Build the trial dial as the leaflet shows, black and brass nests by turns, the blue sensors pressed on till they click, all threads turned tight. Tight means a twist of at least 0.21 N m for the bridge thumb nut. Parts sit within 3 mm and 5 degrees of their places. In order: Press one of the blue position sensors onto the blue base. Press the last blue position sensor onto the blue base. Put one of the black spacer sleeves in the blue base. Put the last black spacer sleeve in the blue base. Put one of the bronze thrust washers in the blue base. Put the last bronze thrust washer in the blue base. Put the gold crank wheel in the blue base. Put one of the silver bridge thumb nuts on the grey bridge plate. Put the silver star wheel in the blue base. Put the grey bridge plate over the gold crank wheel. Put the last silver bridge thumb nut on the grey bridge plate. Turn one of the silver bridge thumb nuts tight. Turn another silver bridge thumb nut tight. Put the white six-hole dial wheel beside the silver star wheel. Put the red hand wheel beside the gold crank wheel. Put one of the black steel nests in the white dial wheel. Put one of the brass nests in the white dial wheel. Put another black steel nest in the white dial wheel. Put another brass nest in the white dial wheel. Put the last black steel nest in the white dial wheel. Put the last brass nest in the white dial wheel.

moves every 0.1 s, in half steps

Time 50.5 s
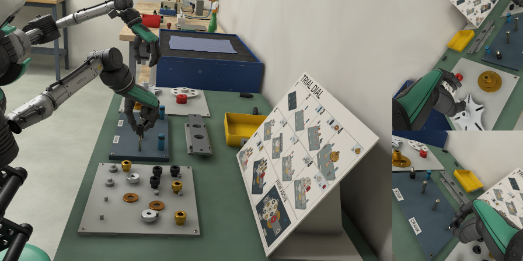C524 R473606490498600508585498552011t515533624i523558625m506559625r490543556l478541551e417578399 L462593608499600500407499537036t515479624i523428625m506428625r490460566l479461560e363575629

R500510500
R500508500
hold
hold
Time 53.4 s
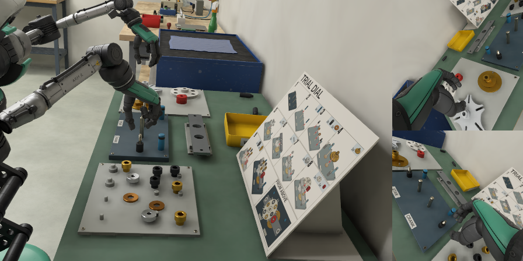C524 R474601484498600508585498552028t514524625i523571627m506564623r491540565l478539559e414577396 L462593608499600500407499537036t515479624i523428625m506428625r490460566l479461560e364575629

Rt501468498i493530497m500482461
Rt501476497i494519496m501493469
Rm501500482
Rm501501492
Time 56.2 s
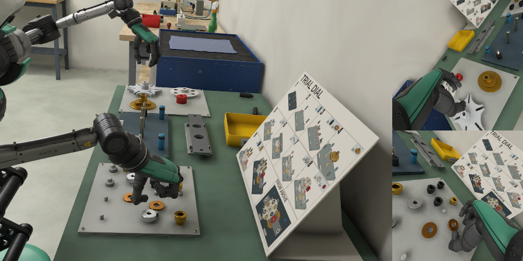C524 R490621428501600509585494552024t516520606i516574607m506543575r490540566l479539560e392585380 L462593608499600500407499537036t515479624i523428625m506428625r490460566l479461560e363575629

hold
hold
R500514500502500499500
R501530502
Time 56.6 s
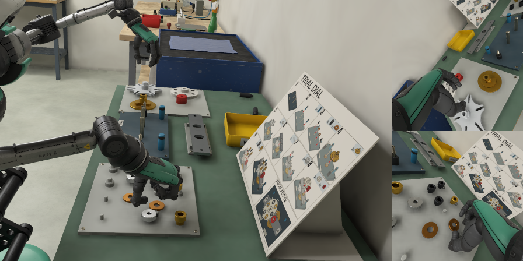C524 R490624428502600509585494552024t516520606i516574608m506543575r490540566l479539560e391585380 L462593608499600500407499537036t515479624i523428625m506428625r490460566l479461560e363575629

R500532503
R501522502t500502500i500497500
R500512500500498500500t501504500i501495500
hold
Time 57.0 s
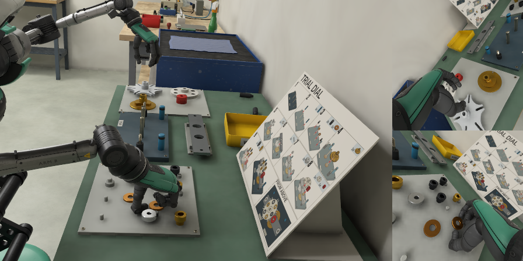C524 R490627428502600509585494553020t517521606i517570607m506543575r490540566l479539560e391586380 L462593608500600500407500537036t515479624i523428625m506428625r490460566l479461560e363575629

Ri500495500
hold
Rt500503500i500501500
Rt499499500i500499500
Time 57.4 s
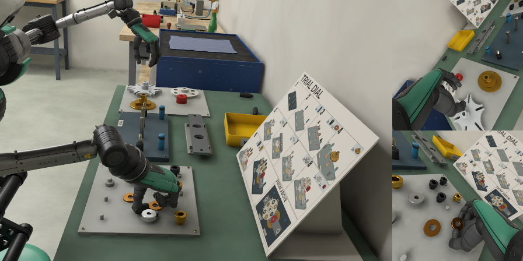C524 R490627428502600509585494553017t517524606i517569608m506543575r490540566l479539560e391586380 L462593608500600500407499537036t515479624i523428625m506428625r490460566l479461560e363575629

Rt500502500i501496499m500500499r500500499l500500499
R500502500i501495499m500500498r500500498l500500498
R500500500t500503500m500500498
R500498500m500500498
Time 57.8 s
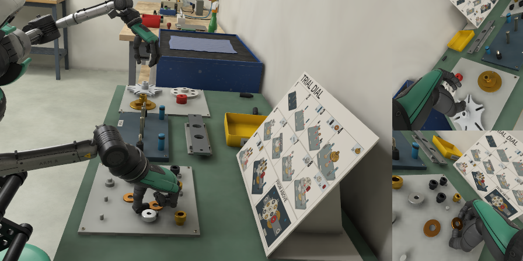C524 R490627428502600509585494553016t517524606i517568608m506543573r490540564l479539558e391586380 L462593608499600500407499537036t515479624i523428625m506428625r490460566l478461560e363575629

R500494500r500501499
R500490500t500503499i501494498
R498484501t500504498i501493497m500500499r500500499l500500499
R498484501t500505498i501492497m500500498r500500498l500501498
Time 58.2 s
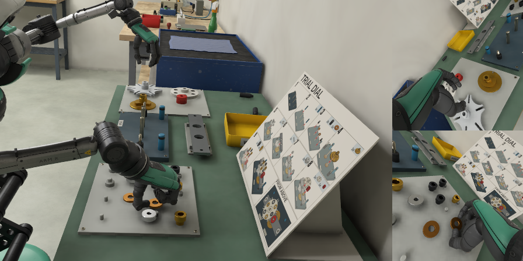C524 R490625428502600509585493553016t517524607i517567608m506543571r490541563l478539557e392586380 L462593608499600500407499537036t515479624i523428625m506428625r490460566l479461560e363575629

R500490500t500506498m500500497r500500497
Rt500507498i501491497l501501498
R500498500t500508497m500501498r499501498
Ri502490496m500501498l500500498
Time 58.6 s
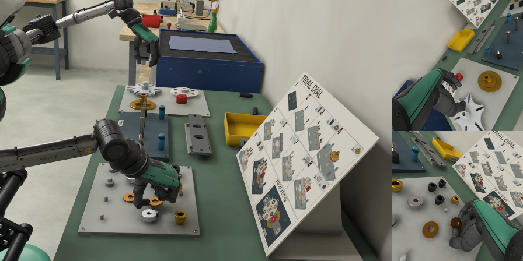C524 R490624428502600509585494553016t517524607i517567608m506544568r490541560l479540555e392586380 L462593608499600500407499537036t515479624i523428625m506428625r490460566l479461560e363575629

R498494501t500509496r500501499e499492498
R498478507t500510496i502489495r500500499l500500499
R497458518
R492446545t500511495i502488494m500500498r500501498l500501499
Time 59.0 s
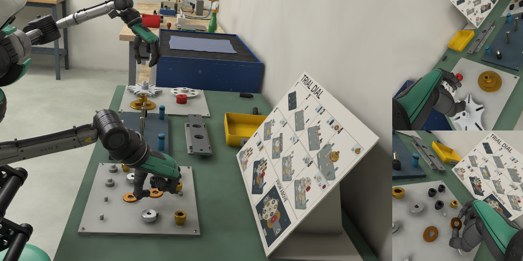C524 R490618431502600509585494553016t517524607i517567608m506544567r490541559l478540554e392584380 L462593608500600500407499537036t515479624i523428625m506428625r490460566l478461560e364575629

R485446571t500512495i502487494
R481454588m500500497r500501498l500501498
R480466596500502500500t501510495i502489495r500501498
R480474599t501511495i502488495
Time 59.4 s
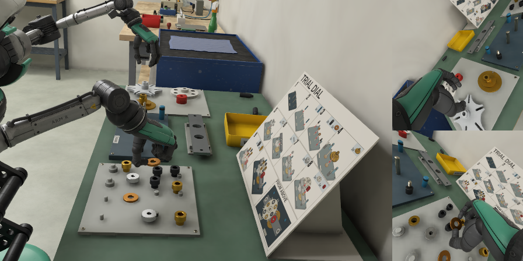C524 R486610450502600509585494552016t517524607i517567608m506544564r490543557l478542552e398583383 L462593608499600500407499537036t515479624i523428625m506428625r490460566l479461560e364575629

R479480602t501509496i502490496m500501499e537488524
R479484602t500508496i502491496l500500499
R479488602t500506497i502492497
R479492602t500504498i501494498
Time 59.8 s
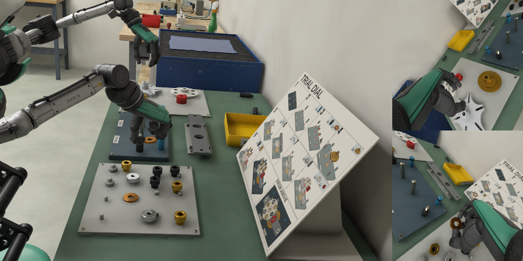C524 R482607472502600509585494552017t517525607i518567609m506545563r490543556l478542551e407581390 L462593608499600500407499537036t515479624i523428625m506428625r490460566l479461560e364575629

R481492603l501500500
R478494603e549490548
R478496603m500499501l501500501e547488552
R479498602e548488562
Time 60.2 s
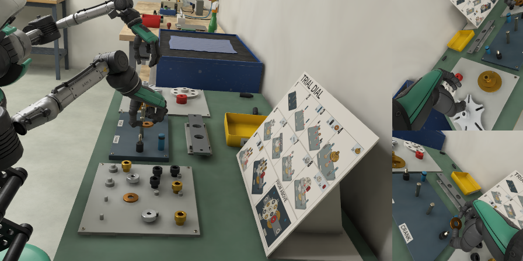C524 R478606494502600509585494552016t517525607i518567609m506545563r490543556l478542551e418579400 L462593608499600500407499537036t515479624i523428625m506428625r490460566l478461560e364575629

R479496602r500499501e546488566
R478500603e544488573
R479502602m500500501
R479500602l500500501
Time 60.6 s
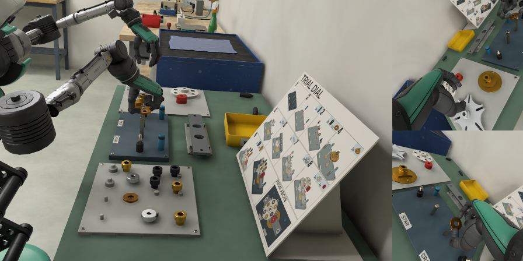C524 R474606516502600509585494552016t517525607i518567609m506544564r490542557l479542552e428576416 L462593608500600500407499537036t515479624i523428625m506428625r490460566l479461560e364575629

R480504596
R485504579502500499500
R487506557e512494547
R493504529
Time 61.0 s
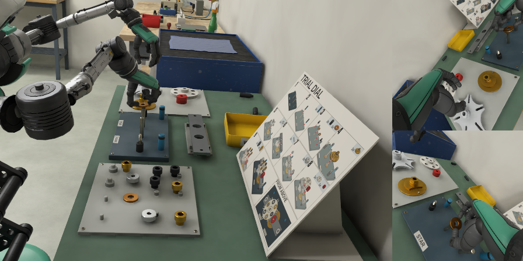C524 R471607532502600509585494552016t517525607i518567609m506544565r490542557l478542552e433576430 L462593608499600500407499537036t515479624i523428625m506428625r490460566l478461560e364575629

hold
hold
hold
hold
hold
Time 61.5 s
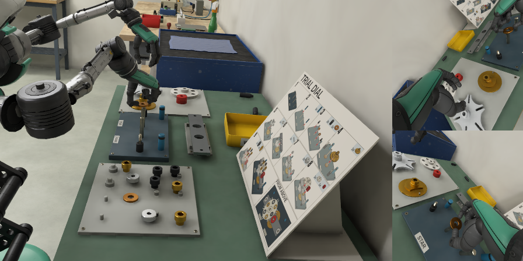C524 R471607532502600509585493552016t517525607i518567609m506544565r490542557l478542552e433575431 L462593608499600500407499537036t515479624i523428625m506428625r490460566l478461560e364575629

R503502497503500503500
R505508496505500506500
R503514495
R500516497503500503500
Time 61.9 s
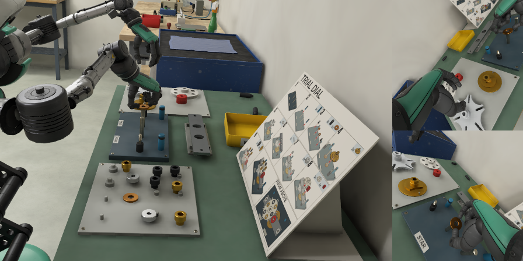C524 R471609531499599512585495552016t517525607i518567609m506544565r490542557l478542552e433577430 L462593608499600500407499537036t515479624i523428625m506428625r490460566l479461560e364575629

R500510500
R500504500500500500500
hold
hold
